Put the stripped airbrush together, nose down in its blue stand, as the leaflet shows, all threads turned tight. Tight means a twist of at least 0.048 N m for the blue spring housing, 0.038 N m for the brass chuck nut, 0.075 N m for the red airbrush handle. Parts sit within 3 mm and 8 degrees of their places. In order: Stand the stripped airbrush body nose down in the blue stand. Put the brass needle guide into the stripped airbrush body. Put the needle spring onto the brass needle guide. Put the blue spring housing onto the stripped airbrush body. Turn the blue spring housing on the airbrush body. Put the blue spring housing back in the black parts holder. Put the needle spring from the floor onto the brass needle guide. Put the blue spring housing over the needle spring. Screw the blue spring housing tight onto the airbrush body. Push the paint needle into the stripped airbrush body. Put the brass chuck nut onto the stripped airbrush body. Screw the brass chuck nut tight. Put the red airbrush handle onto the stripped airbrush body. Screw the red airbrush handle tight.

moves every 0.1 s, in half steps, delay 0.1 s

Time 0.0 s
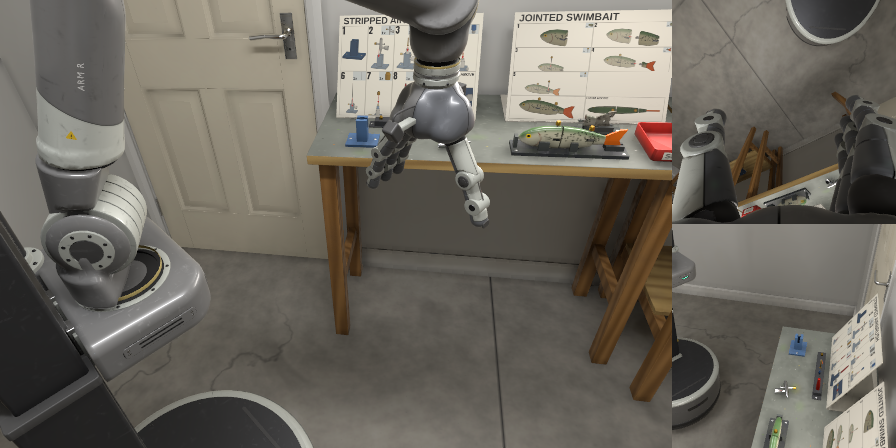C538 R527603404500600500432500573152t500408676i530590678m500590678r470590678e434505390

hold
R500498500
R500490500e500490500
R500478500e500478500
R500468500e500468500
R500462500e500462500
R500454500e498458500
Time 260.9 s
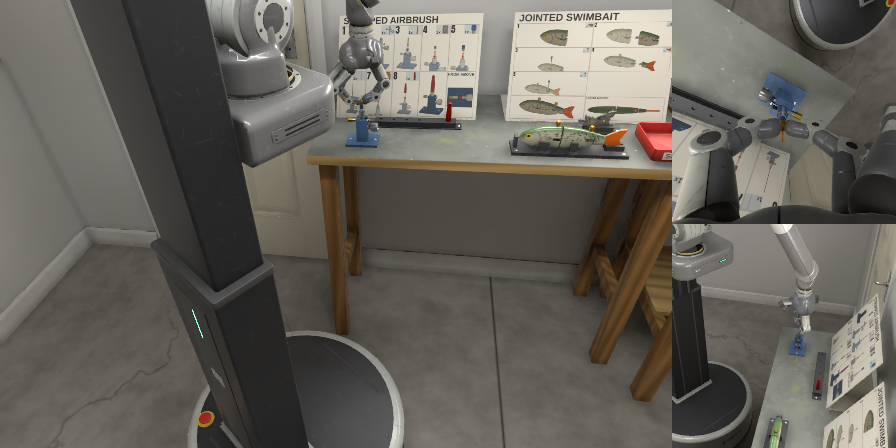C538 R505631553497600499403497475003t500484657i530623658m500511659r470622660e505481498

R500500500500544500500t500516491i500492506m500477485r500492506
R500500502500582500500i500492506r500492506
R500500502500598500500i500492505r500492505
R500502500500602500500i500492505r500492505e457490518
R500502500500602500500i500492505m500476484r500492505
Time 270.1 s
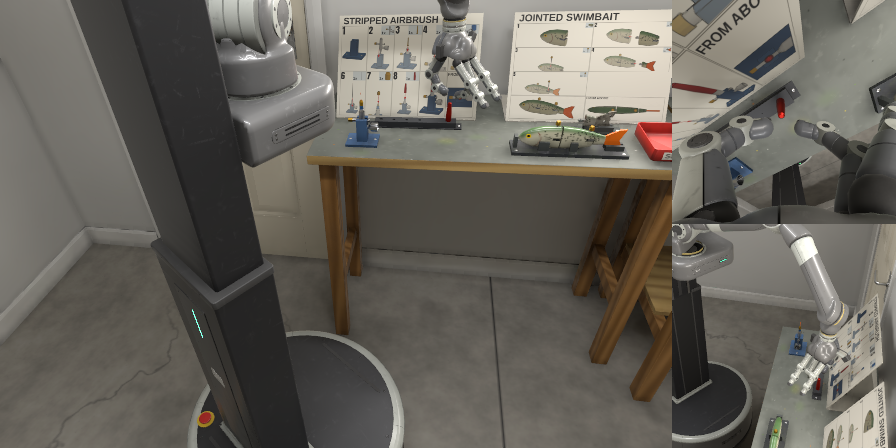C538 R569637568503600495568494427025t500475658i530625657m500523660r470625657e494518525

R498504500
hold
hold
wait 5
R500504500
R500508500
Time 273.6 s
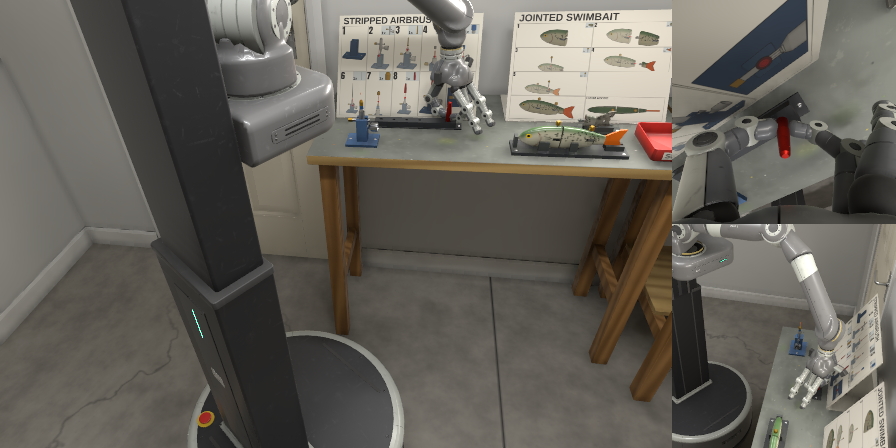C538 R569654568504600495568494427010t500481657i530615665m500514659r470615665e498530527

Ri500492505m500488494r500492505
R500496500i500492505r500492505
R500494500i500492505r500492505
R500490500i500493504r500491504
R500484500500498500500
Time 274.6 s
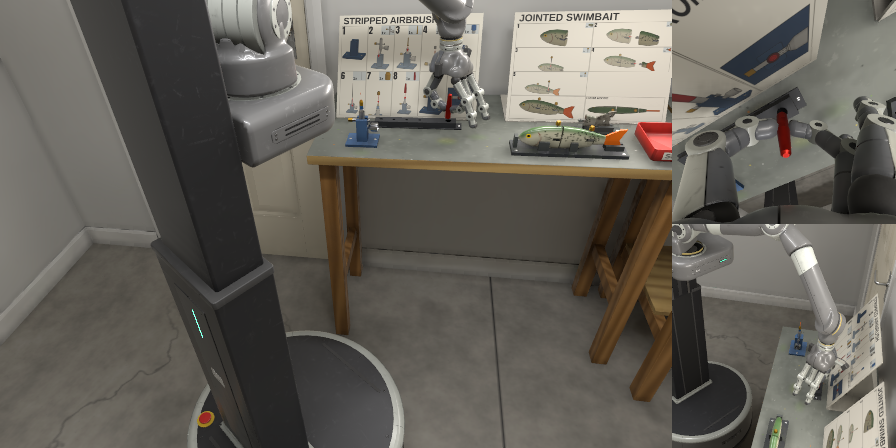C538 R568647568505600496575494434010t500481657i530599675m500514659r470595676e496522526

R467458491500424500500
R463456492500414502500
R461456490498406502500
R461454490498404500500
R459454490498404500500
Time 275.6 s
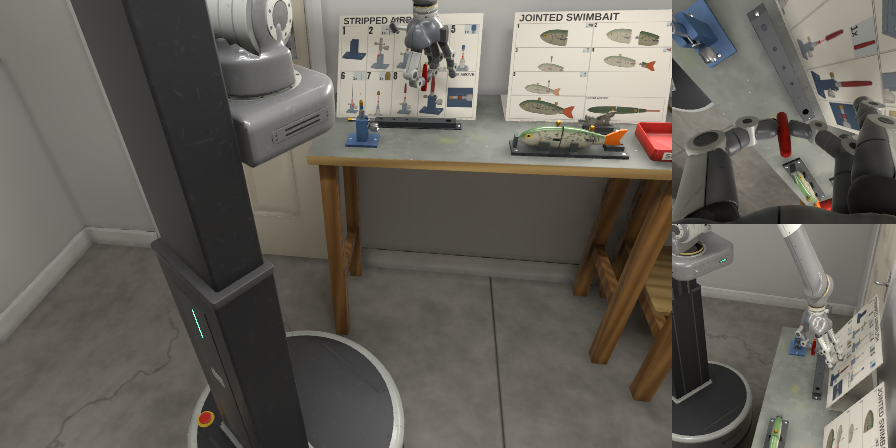C538 R548622563504600505559493580010t500481657i530599675m500514659r470595676e497485507

R461456490498404502500
R463464490500408502500
R463472490500410502500
R463482490498408500500
R461490492498406500500
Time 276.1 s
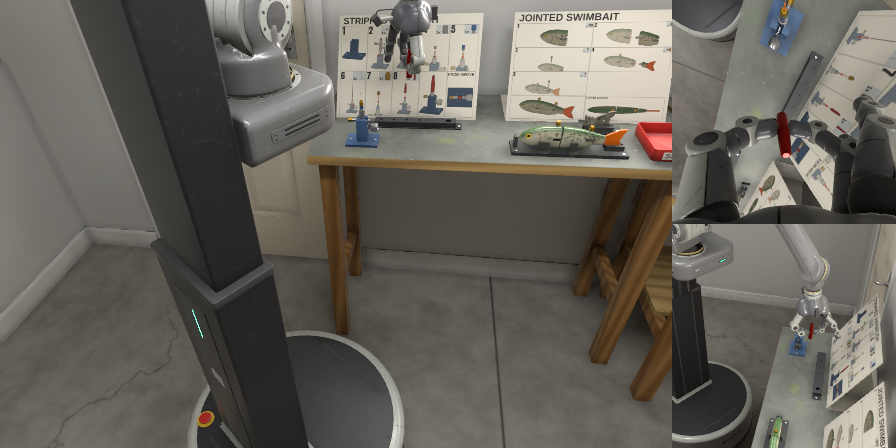C538 R538613560499600506481494598010t500481657i530599675m500514659r470595676e500475495

R461496492500404502500
R461500490500404502500
R463502490500408502500
R463500492500412500500
R461500492500410500500
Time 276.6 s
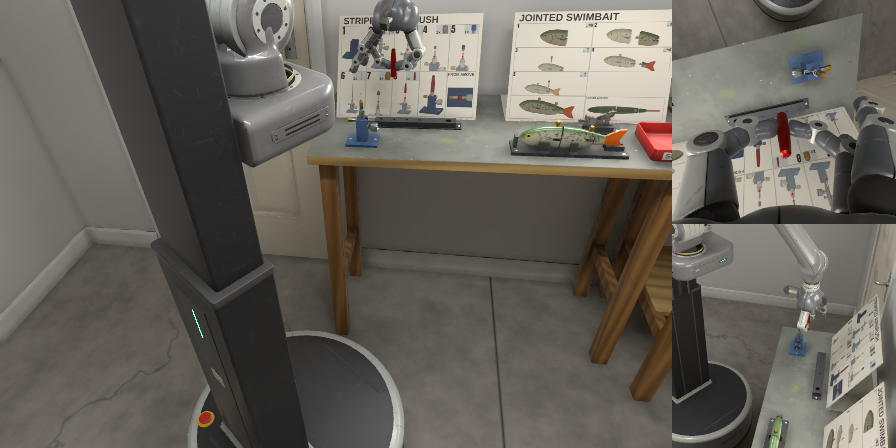C538 R526611558495600503407494536010t500481657i530599675m500514659r470595676e504473490

R461500492500406500500e505500495
R461500490498404502500
R459500492498404502500
R461500492500408500500
R463500492500412500500
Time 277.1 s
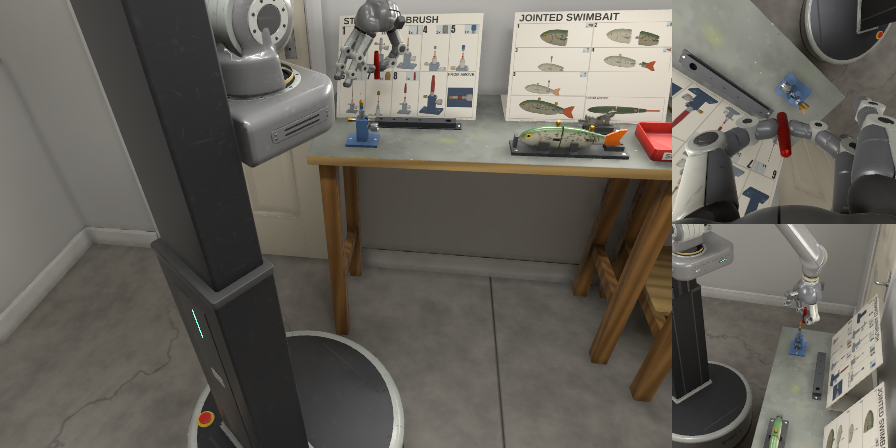C538 R515611555495600497415494448010t500481657i530599675m500514659r470595676e507473487

R465502492500420500500
R469504493500428502500e519508493
R479506495500448502500e530514489
R488508496500472500500e530516492
R494508499500488500500
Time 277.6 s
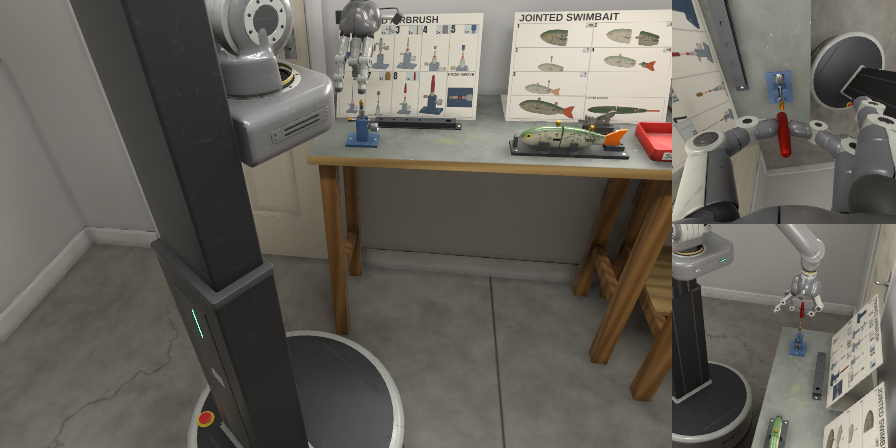C538 R507611553498600494470494405010t500481657i530599675m500514659r470595676e510474486

R498506502
R500506500
hold
hold
hold
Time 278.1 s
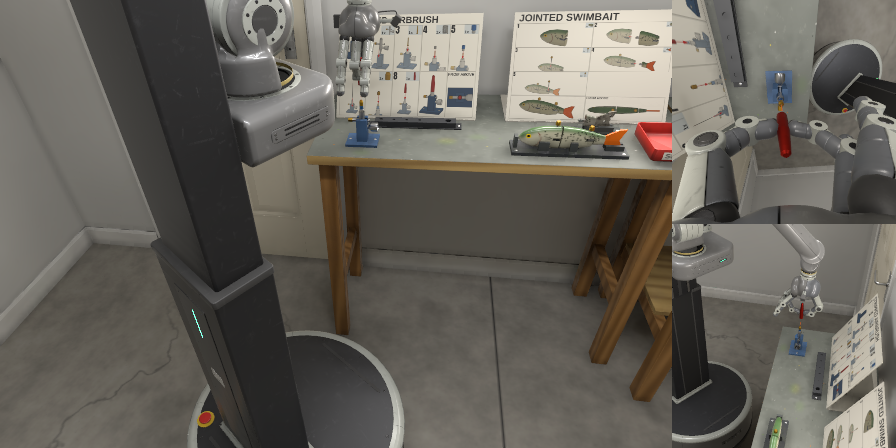C538 R506613553498600494475494403010t500481657i530599675m500514659r470595676e513476486

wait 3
R498500500500498500500
hold
R500500500
hold
hold
R500502500
R500506500
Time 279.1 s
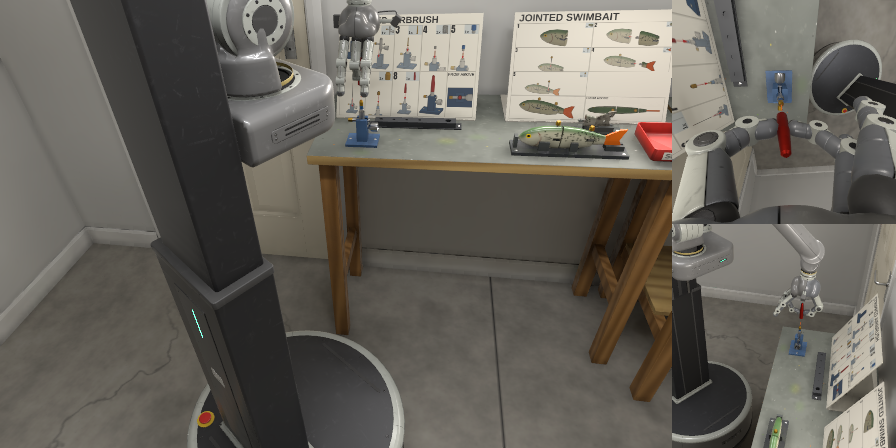C538 R506613553498600494476494403010t500481657i530599675m500514659r470595676e513476486

R500514498
R500518498
R500520500498500502500
R500520500
R500516500
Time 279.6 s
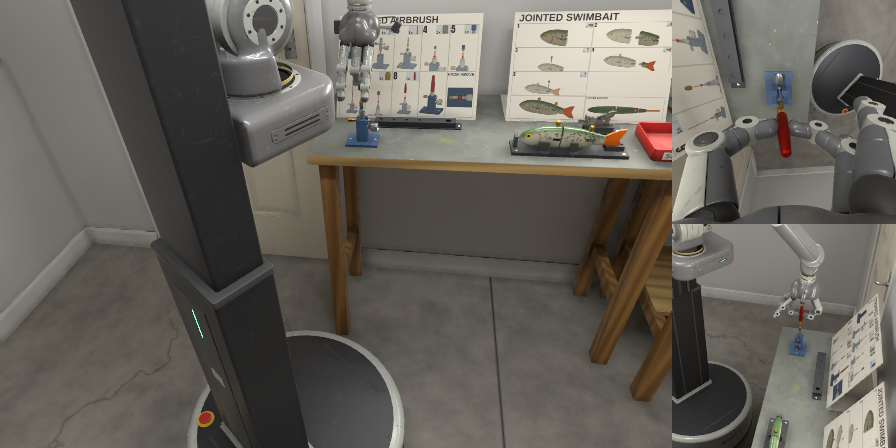C538 R506617553498600493476493403010t500481657i530599675m500514659r470595676e514478488

R500510500
R500506500
hold
hold
hold
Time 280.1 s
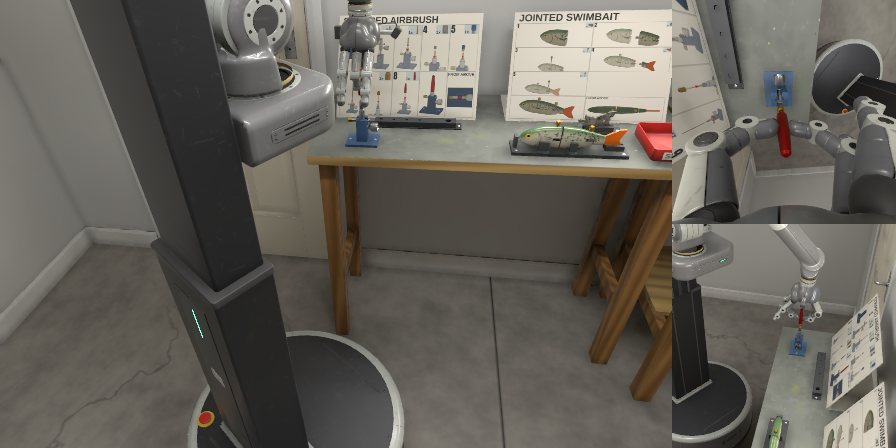C538 R506620553497600493476493403010t500481657i530599675m500514659r470595676e515480489

R500504500
R500510500
R500516500
R500522500
R500528500
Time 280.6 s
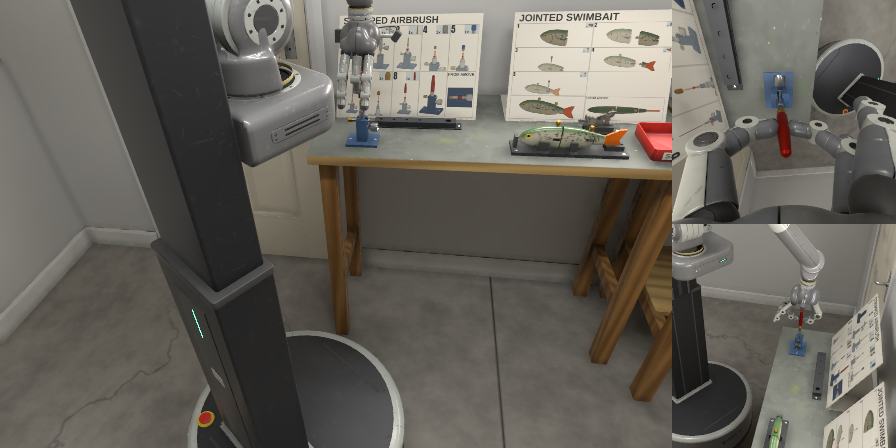C538 R506622553497600493476493403010t500481657i530599675m500514659r470595676e515481490

R500530500
R500528500
R500522500
R500516500
R500512500
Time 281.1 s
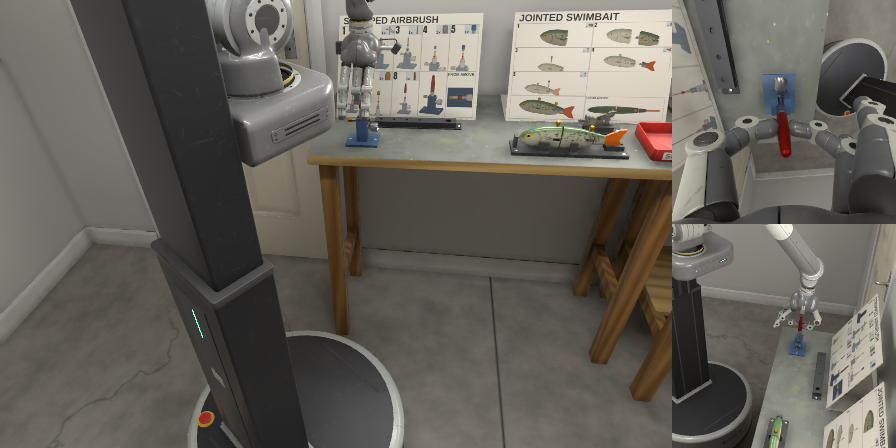C538 R506630553497600493475492403010t500481657i530599675m500514659r470595676e516486494

R500508500
R500504498
R500502498
hold
hold
R500500500500546500500
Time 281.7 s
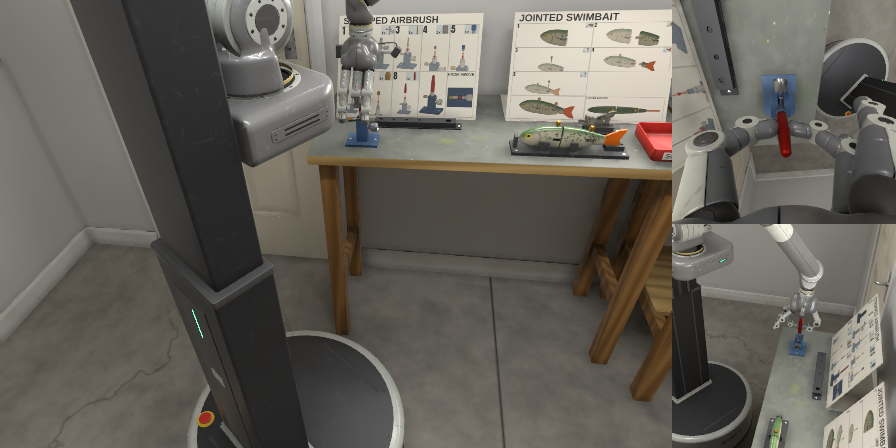C538 R506632553497600493476493403010t500481657i530599675m500514659r470595676e517487495

R500500500500592500500
R500500502500606500500
R500502500500608500500
R500500500500608500500
R500500500500606500500
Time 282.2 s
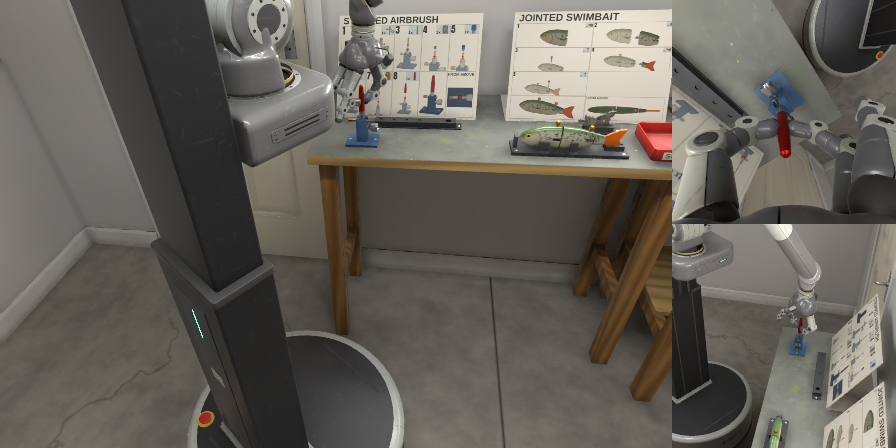C538 R506632553493600497415493447010t500481657i530599675m500514659r470595676e513485495

R500502500500606500500
R500500500500606500500
R500500502500606500500
R500500502500606500500
R500500500500604500500
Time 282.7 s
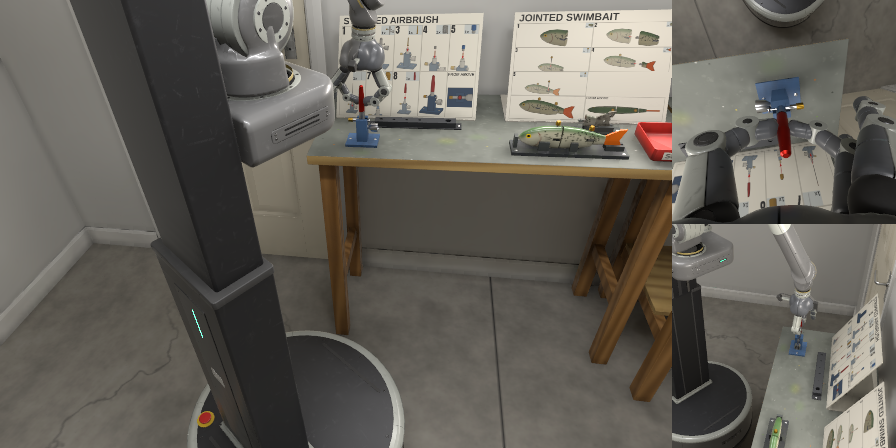C538 R506632554494600504411493546010t500481657i530599675m500514659r470595676e504480498

R500500500500600500500
R500500500500598500500e438490523
R500500500500600500500
R500500500500600498500
R502500500500600498500
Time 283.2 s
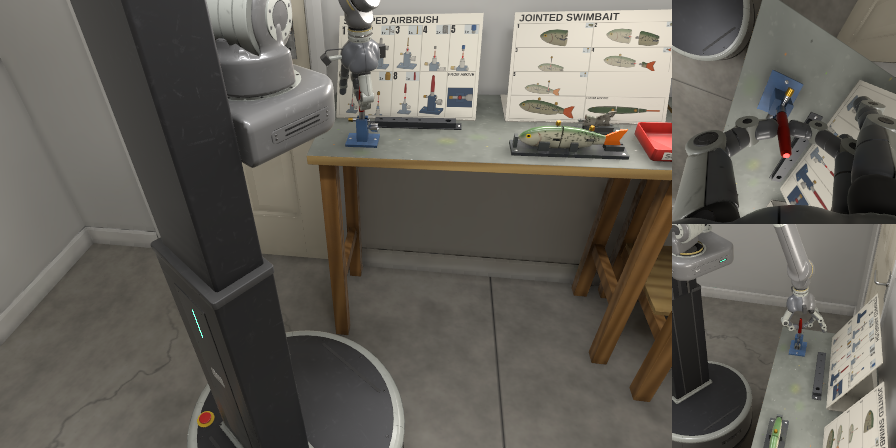C538 R506632554500600508490492599010t500481657i530599675m500514659r470595676e489477503

R502500500500600500500
R500500500500600500500
R500500500498598500500
R500500500498598500500
R500500500500600498500
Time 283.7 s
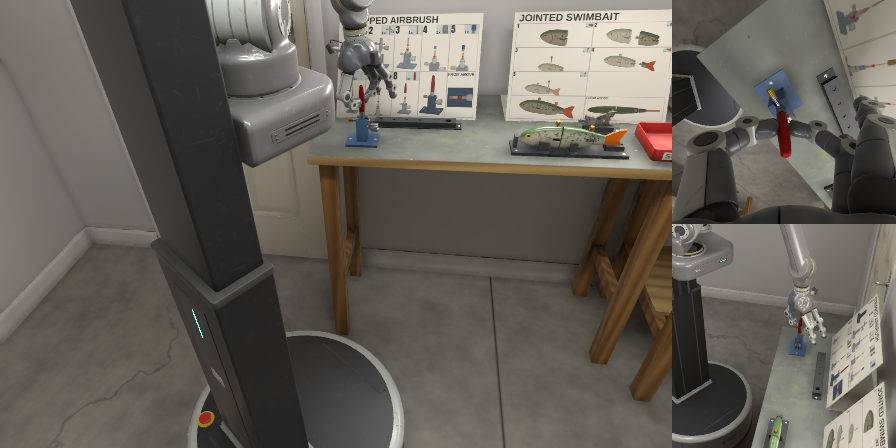C538 R506632554506600504576493564010t500481657i530599675m500514659r470595676e472478510

R500500498500600498500
R500500498500600500500
R500500500500600500500
R500500500500600500500
R500500498500598500500
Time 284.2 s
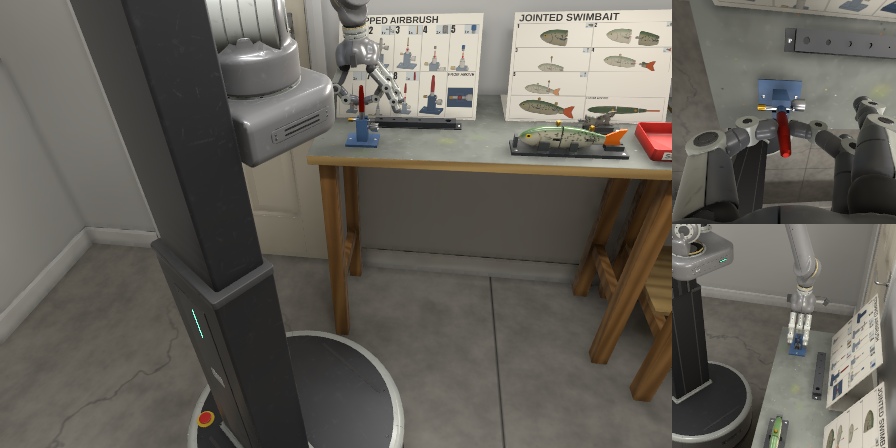C538 R506632554506600497596493472010t500481657i530599675m500514659r470595676e456485516

R500500498500598498500
R500500500498600498500
R500500500500600500500
R500500500500600500500
R500500498500600500500
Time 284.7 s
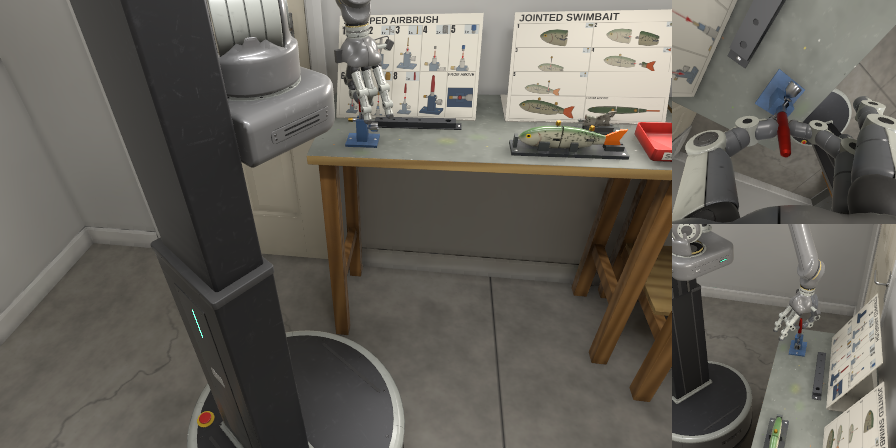C538 R506632553502600493532493405010t500481657i530599675m500514659r470595676e445494521

R498500498500600500500
R498500500500600500500
R500500500500600500500
R500500500500600500500
R500500500500600500500e470538508
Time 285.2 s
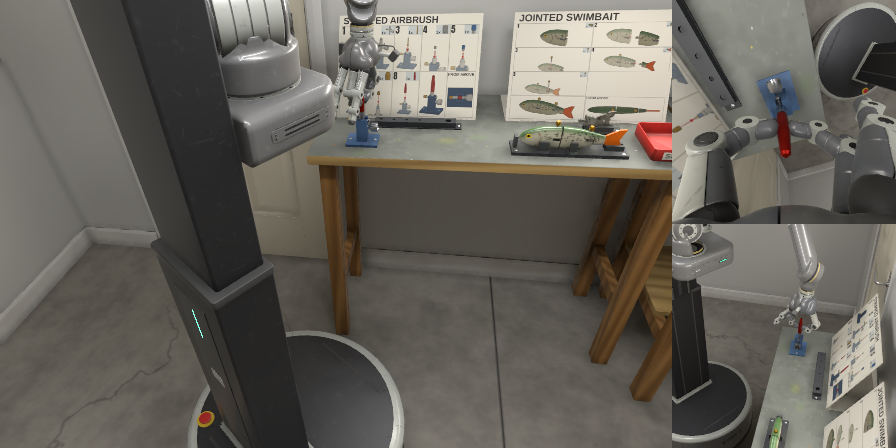C538 R506632553495600495439493421010t500481657i530599675m500514659r470595676e438503524

R500500500500600500500
R500500500500592500500
R500498500500556500500
R500500498500518500500
hold
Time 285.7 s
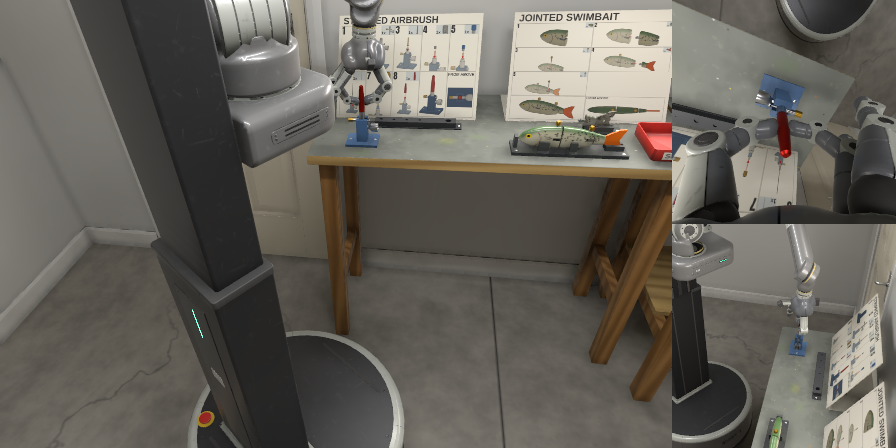C538 R505632554493600500401493491010t500481657i530599675m500514659r470595676e431512525

hold
R500498500
R500498500500500500500t500506497i500499500m500490495
Rt500502499m500496498
R500500500t500499500i500501500m500501500
Rt500498500i500501500m500502500
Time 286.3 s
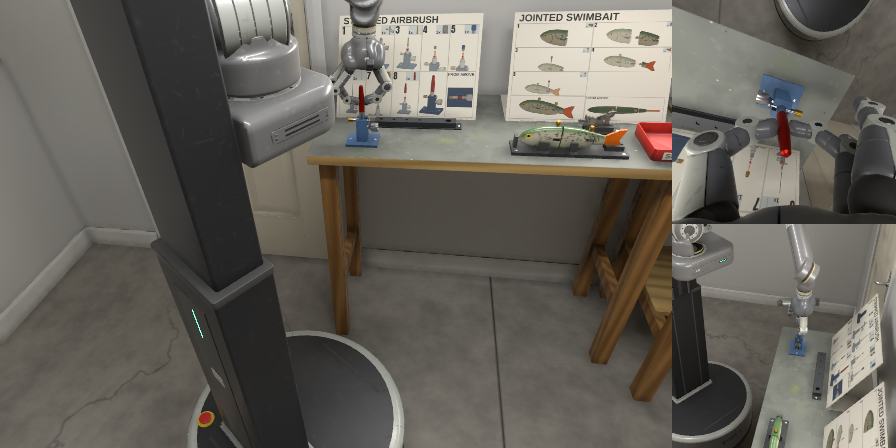C538 R505632554493600500401493492011t500481657i530598675m500515660r470595676e431511525

Rt500497500m500503500
Rt500496500m500503500
hold
Rt500499500i500508495m500503500r500510495
Ri500514491r500517491
Ri500519487r500517490
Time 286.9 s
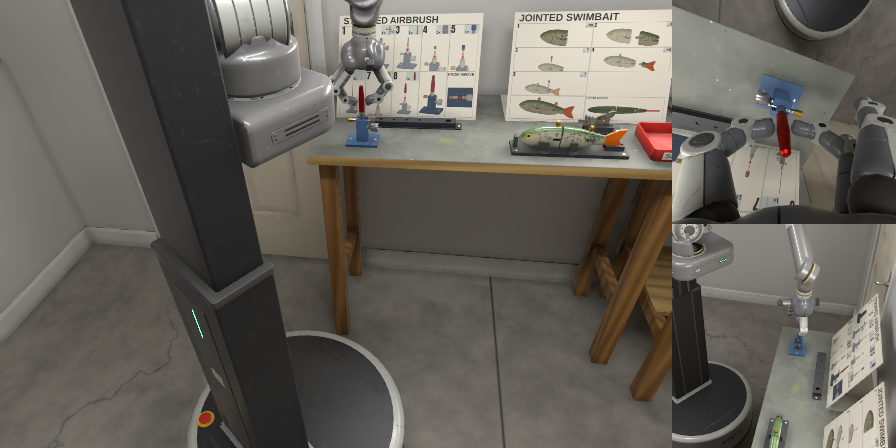C538 R505632554493600500401493492019t500477657i530600674m500519660r470597675e431512525

R500500500500494500500i500516489r500516489
R500500498500458500500t500500501i500512491r500513490
R500500498500418500500i500507494r500510493
R502498500500400500500r500506495
R502498500500398500500i500503497r500503498
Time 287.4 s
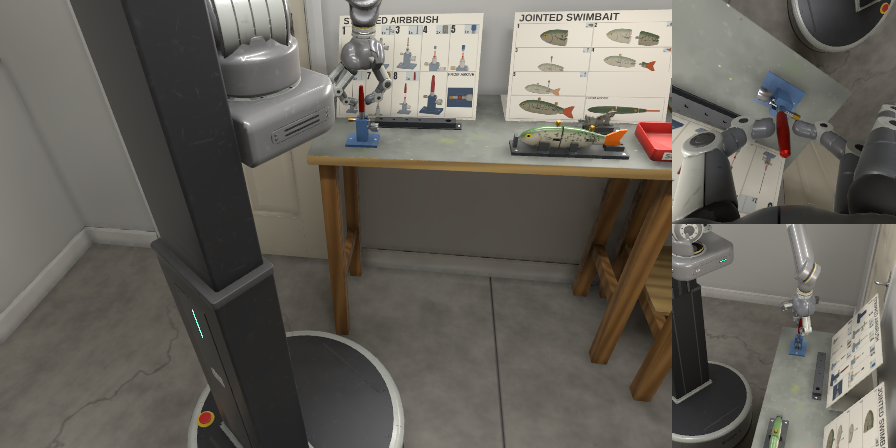C538 R505632553493600498408493461021t500477658i530622659m500521660r470621659e434508525

R500500500500398500500i500504496
R500500498500398498500r500501499
R500498498500400498500
R502498498500400500500i500503497
R502500500500400500500e524470490
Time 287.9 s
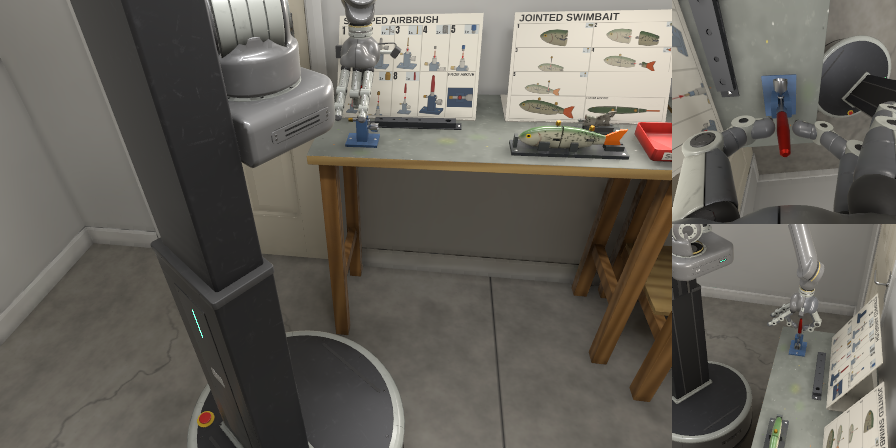C538 R506632553499600493482493402021t500477658i530621660m500521660r470624657e441498522

R502500500500400500500
R500500500500400500500i500503497
R500498500502400500500
R500498500502400500500
R502500500500400500500i500503497
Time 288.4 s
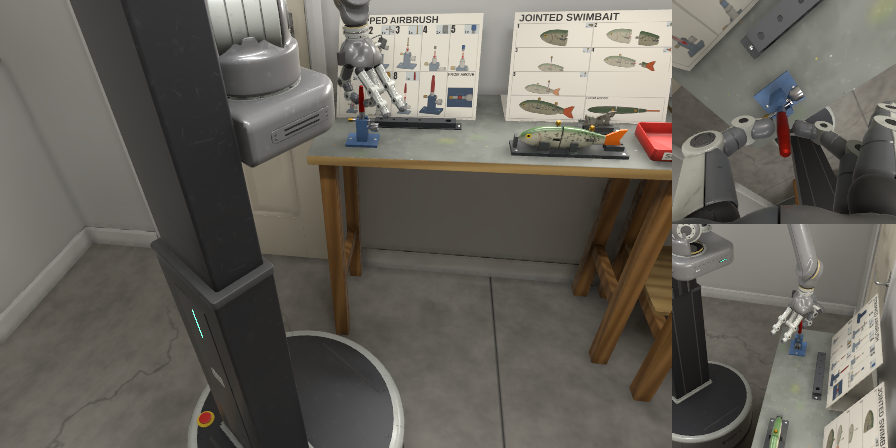C538 R506632553504600495572494430021t500477658i530620661m500521660r470624657e450489518

R500500500500400500500
R500500500500400502500i500503497
R500498500500400502500i500503497
R502498502500400500500i500503497
R500500502500400500500i500503497
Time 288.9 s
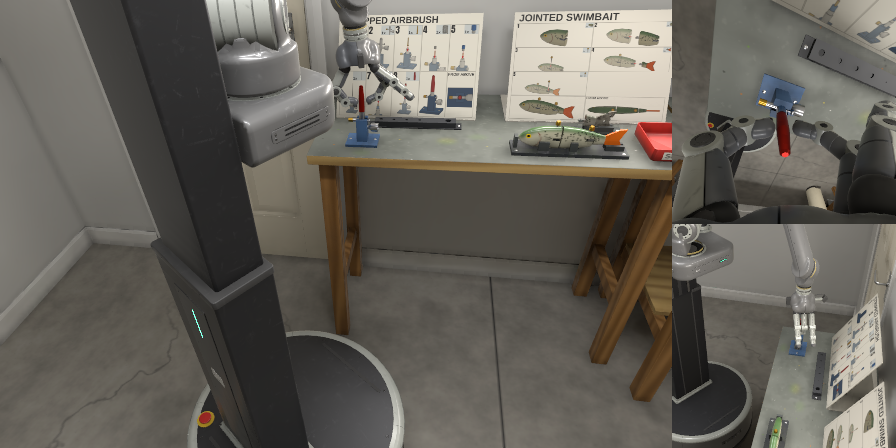C538 R506632554506600501598494521021t500477658i530618663m500521660r470624657e464481513

R498500500500400500500
R500500500500400502500i500505496
R500498500500400502500i500506495
R500500500500400502500i500505496
R498500500500400500500i500505496
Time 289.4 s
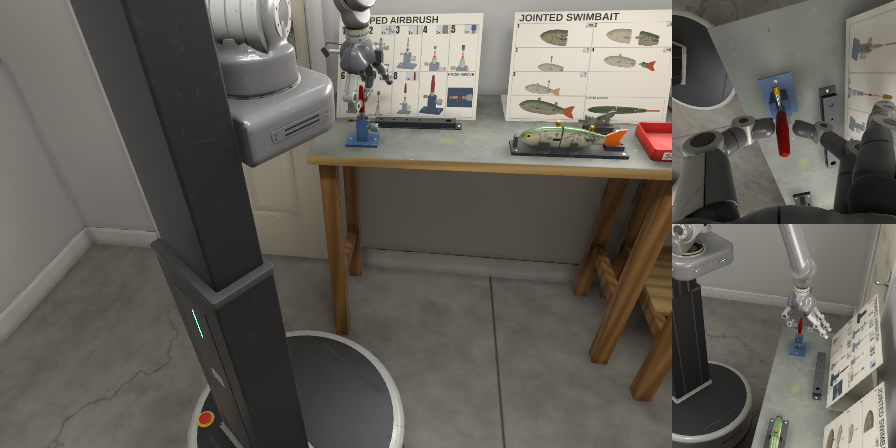C538 R506632554503600505536494593021t500477658i530618663m500521660r470624657e481477507

R500500500500400500500i500505496
R498500498500400502500i500505496e549504481
R500500498500400502500
R500500500500400502500
R500500500500400500500
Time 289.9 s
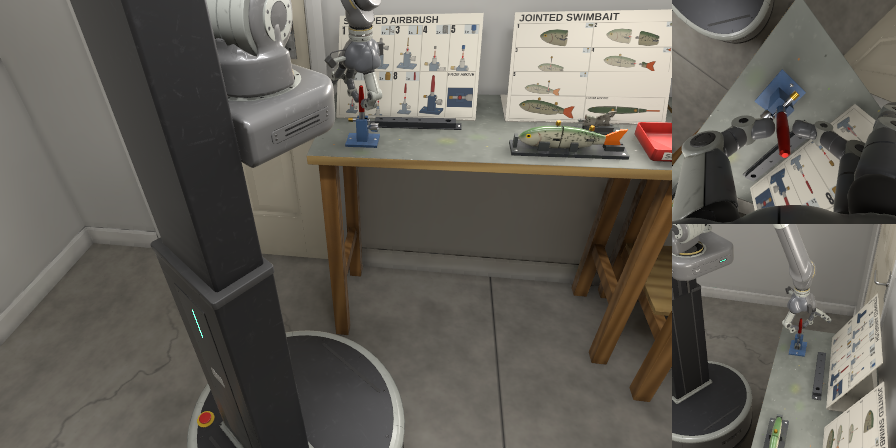C538 R506632554497600505443494582021t500477658i530623658m500521660r470624657e495478502

R500500498500400500500i500502498
R498500498500400500500
R500500498500408502500t500504500i500502498m500496500
R500500500500444502500t500505500m500495500
R500500500500482500500t500505500m500495500
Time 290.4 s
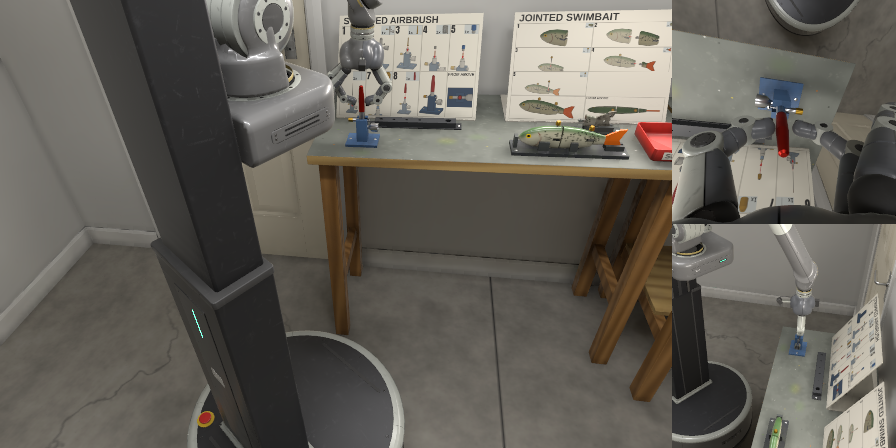C538 R505632554494600500400494500019t500477658i530623659m500520660r470624657e507481497

Rt500504500m500495500
Rt500500499m500498499
Rt500503497i500499500m500493496r500495504
Rt500506496i500496503m500488493r500493506
Rt500508496i500493506m500487493r500492506
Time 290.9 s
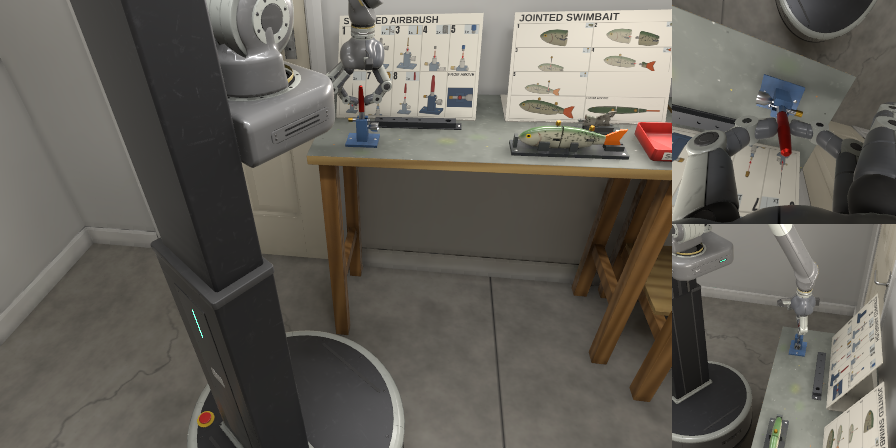C538 R505632554494600500400494492012t500481658i530621660m500516660r470623658e507482497

R500500500500508500500t500508496i500494505m500487493r500492506
R500500500500546500500t500509496i500495503r500492506
R500498502500586500500i500496503r500492505
R500498502500604500500i500498501r500492505
R502500502500608500500r500492505
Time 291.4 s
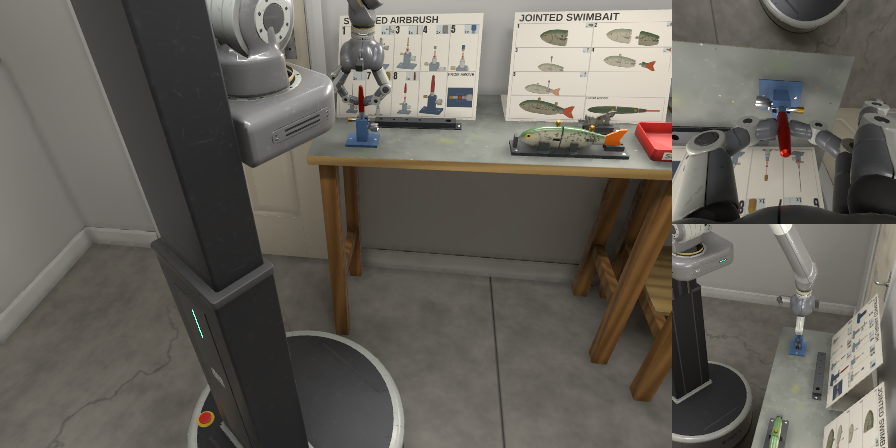C538 R505632554494600501404494526010t500482657i530608671m500515659r470611667e504480498

R502500500500606500500r500492505e449486518
R500498500500606500500i500496502r500492505
R500498500500606498500i500494503r500491504
R502500500500606498500
R502500500500606500500i500494503m500487493r500496502
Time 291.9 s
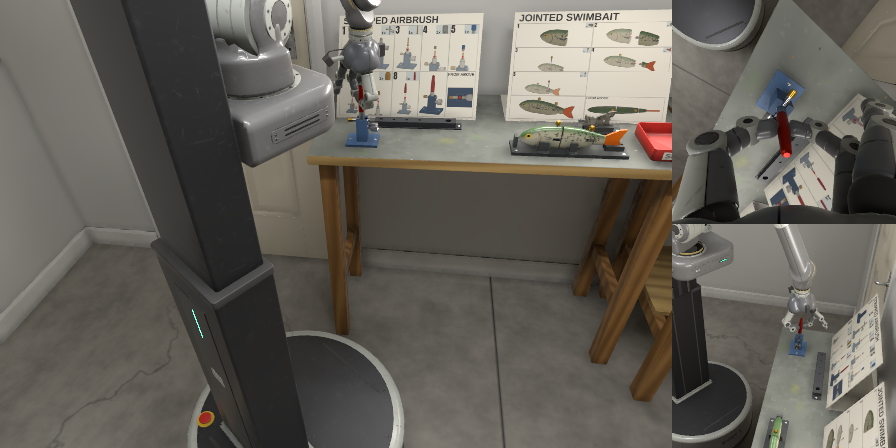C538 R506632554498600506474494596010t500482657i530605672m500515659r470599675e490477503

R502500500500604500500i500494503
R502500498500606500500
R500500498500606500500i500495502
R500500498500604498500
R500500500500604498500
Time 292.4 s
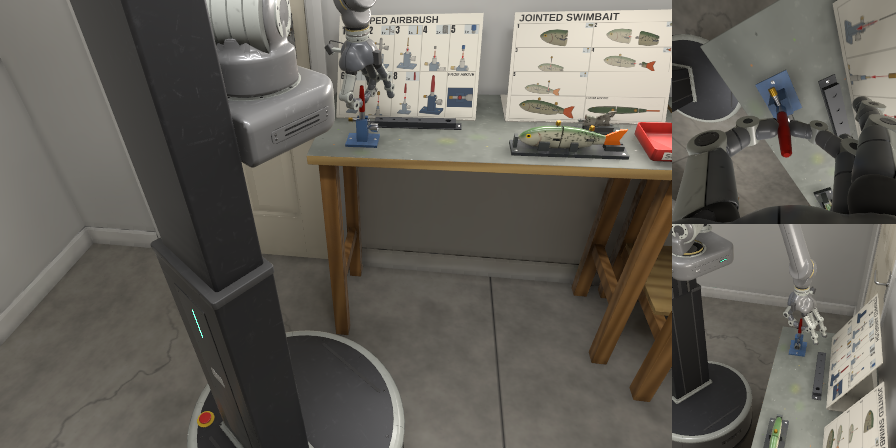C538 R506632554504600504570494572009t500482657i530597675m500515659r470595676e475478509

R500500500500606500500
R500500498500606500500
R500500498500604500500e432530524
R500500498498604500500
R498500500498606498500
